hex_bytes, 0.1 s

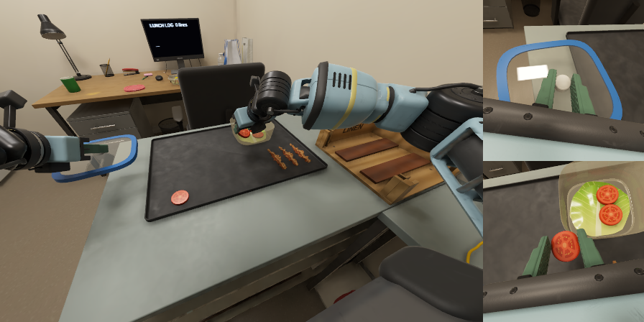R 7 277 487, -31 74 60, 89 0 46, 40. L -368 244 328, 2 59 81, 100 0 -2, 22. Base. Head -22 41. Camera 376, 0 66 75, 100 0 0

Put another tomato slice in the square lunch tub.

8918A68867EB7E980CA38800800800800800800DFB800800800800800
